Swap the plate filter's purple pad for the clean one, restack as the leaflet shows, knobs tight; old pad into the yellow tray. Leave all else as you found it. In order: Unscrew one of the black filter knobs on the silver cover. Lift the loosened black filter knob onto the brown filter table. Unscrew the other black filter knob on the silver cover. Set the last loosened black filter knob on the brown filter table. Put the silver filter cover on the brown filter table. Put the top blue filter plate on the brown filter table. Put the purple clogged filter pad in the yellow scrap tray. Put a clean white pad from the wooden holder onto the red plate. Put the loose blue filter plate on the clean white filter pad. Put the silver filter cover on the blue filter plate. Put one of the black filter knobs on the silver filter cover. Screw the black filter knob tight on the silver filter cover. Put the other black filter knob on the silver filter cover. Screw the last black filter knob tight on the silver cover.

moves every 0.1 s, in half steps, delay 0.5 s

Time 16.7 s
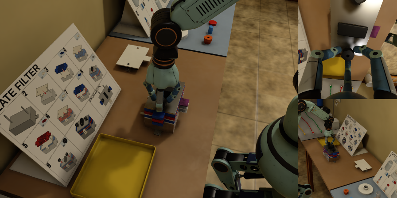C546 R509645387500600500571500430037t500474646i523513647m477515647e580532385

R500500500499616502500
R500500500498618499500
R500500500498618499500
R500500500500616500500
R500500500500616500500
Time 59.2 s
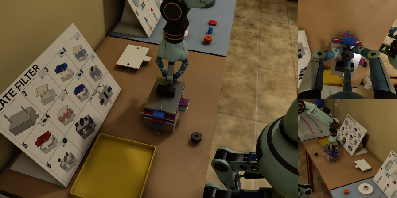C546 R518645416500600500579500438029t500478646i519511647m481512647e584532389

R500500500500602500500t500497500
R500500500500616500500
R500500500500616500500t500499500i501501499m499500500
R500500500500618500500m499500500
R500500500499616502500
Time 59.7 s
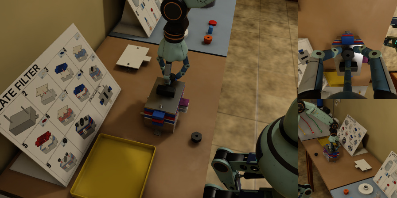C546 R518645416500600500560500420035t500475646i523512647m478514647e584531389

R500500500499616502500t500499500
R500500500497616501500
R500500500498618499500
R500500500500616500500
R500500500500616500500
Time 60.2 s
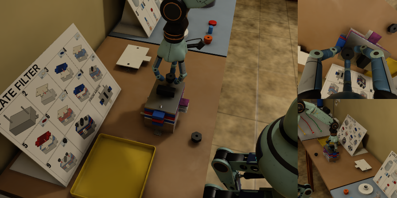C546 R518645416500600500456500410040t500472646i525514646m476514647e584532389

R500500500499618502500
R500500500499618502500
R500500500500616500500
R500500500498616499500
R500500500499616502500
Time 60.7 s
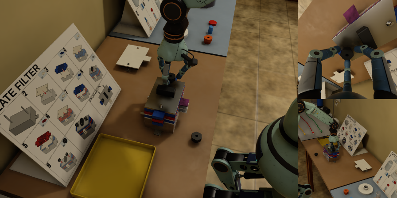C546 R518645416500600500400500499041t500471646i525514646m476514647e584532389

R502500501499616502500
R500500500499616502500
R500500500500618500500
R500500500500616500500
R500500500500616500500
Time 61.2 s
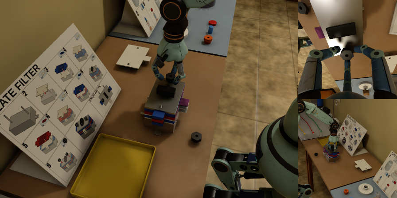C546 R518645416500600500456500590041t500471646i525514646m476514647e583532389

R500500500499612502500t500504500i496498500m505497499
R500500500499584502500
R500500500500550500500t500504500m505497500
R500500500500522500500t500504500i496498500m499500500
R500500500500502500500t500504500i496498500m499500500
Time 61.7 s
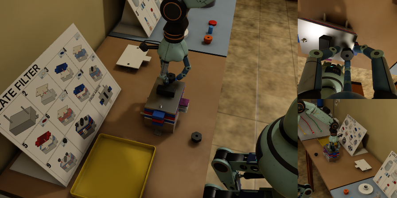C546 R518645416500600500561500579041t500471646i525514646m476514647e584532389

R500500500500488500500t500504500i496498500
R500500500500476500500t500502499i498499499m504497499
R500500500500462500500t500505498i494496497m509495497
R500500500500448500500t500508496i490492494m514492494
R500500500501424498500t500507497i492493496m511495496
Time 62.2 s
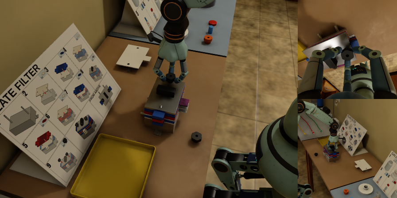C546 R518645416500600500594500535032t500476646i521512646m478513647e584531389

R500500500501402498500m510495496
R500500500500396500500t500507497i492494496m510495496
R500500500500392500500t500509496i490493495m512494495
R500500500500390500500t500510496i489493494m513493494
R500500500500390500500i488492494m513493494
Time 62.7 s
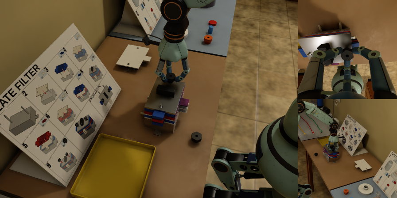C546 R518645416500600500575500566029t500478646i519511646m479511646e584531389

R499498502500394500500
R499498502500394500500
R500500500502392501500
R500500500502392501500
R499498502501392498500
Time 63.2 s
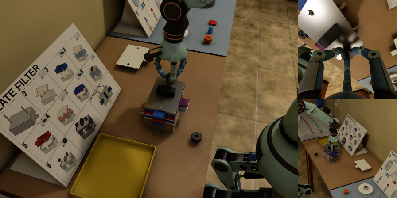C546 R518645416500600500483500599029t500478646i519510646m480511646e584532389

R499498502501392498500
R499500502500392500500
R499500502500394500500
R499498502502392501500
R497498501502392501500
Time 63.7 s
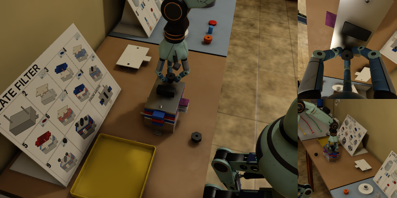C546 R518645416500600500407500537029t500477646i519510646m480511646e584531389

R497500501500392500500
R497500501500392500500t500511495m511492495
R497498501502392501500
R497498501502392501500
R497498501500392500500
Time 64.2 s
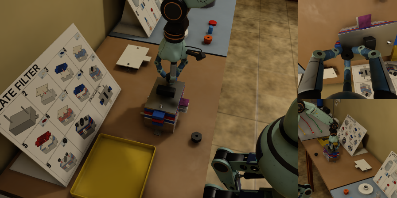C546 R518645416500600500420500440029t500477646i520510646m481512646e584531389

R497498501500392500500
R497500501502392501500
R497498501502398501500
R498498499500436500500
hold
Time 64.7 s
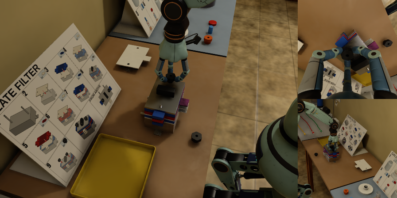C546 R518645416500600500511500401029t500478646i520510646m480512646e584531389

hold
hold
R498500499500504500500t500505498i494495497m506495497
R498500499500510500500t500501500i499500500m501500500
R498498499500524500500t500498500i502501500m498501500
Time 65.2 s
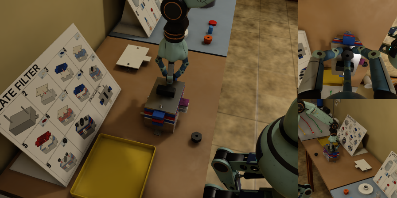C546 R518645416500600500579500438029t500478646i519511646m480512646e584531389

R498500499500542500500t500496500i503502500m496502500
R500500500500574500500
R500500500500604500500
R500500500500614500500i501501500
R500500500500616500500t500499500i501501500m499500500
R500500500500618500500i501501500m499500500
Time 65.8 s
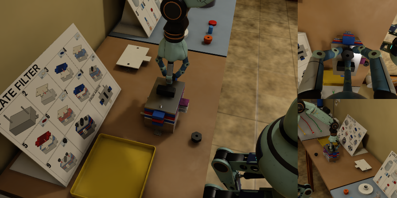C546 R518644416500600500573500432031t500477646i521511647m480513647e584531389

R500500500499616502500t500498500i501501500
R500500500499616502500i501501500
R500500500500616500500
R500500500500618500500t500499501
R500500500500616500500
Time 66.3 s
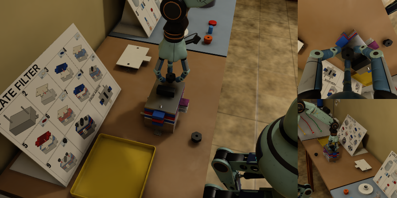C546 R518644416500600500489500401038t500473646i524513646m476514647e584531389

R500500500497616501500
R500500500497616501500
R500500500500618500500
R500500500500618500500
R500500500499618502500
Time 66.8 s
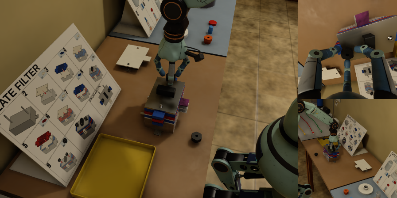C546 R518644416500600500406500466041t500471646i525514646m475514647e584531389

R500500500499618502500
R500500500500618500500
R500500500500616500500
R500500500499616502500
R500500500499616502500
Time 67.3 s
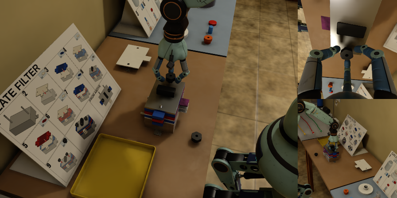C546 R518644416500600500428500570041t500471647i525514646m475514647e584531389

R500500500500616500500
R500500500500610500500t500506500i496498500m504497500
R500500500500584500500
R500500500500552500500t500506500m505497500
R500500500500524500500t500506500i496498500m502499500
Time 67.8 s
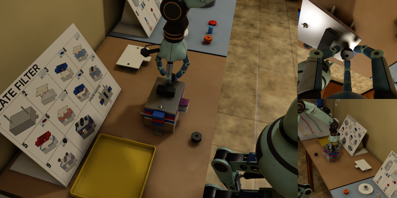C546 R518644416500600500532500595041t500471647i525514646m475514647e584531389

R500500500500502500500t500506499i496498500m500500499
R500500500500486500500t500501499i496498500
R500500500500474500500t500505498i496498498m507496498
R502500501500462500500t500508497i492495496m512493496
R500500500500450500500t500509496i492494495m513493495
